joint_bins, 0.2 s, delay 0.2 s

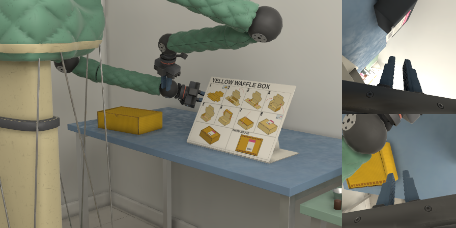R joints 47 59 -83 133 36 -62 -91, 535 -161 222, 34 30 -89, -9 -93 -34, 16. L joints 44 15 -84 83 -26 -7 10, 734 -287 147, 43 -87 -23, 49 1 87, 16. Torso joints 931. Base. Camera -1230 -1297 509, 83 52 -19, 53 -85 -1

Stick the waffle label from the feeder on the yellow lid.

128 128 128 128 128 127 128 37 126 127 130 127 127 130 126 37 128 128 128 128
